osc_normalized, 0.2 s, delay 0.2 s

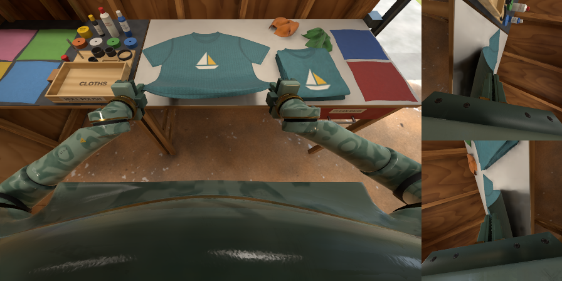R 492 -218 999, 91 0 -42, -42 0 -91, 3. L 487 242 1000, 91 -1 -41, 41 1 91, 3. Base. Head 0 66. Camera 109 0 1400, 41 0 -91, 0 -100 0

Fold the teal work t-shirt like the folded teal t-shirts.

[-0.002, -0.002, 0.213, 0.000, 0.000, 0.000, 0.97, 0.003, 0.007, 0.205, 0.000, 0.000, 0.000, 0.94, 0.000, 0.000, 0.000, 0.000, 0.000]
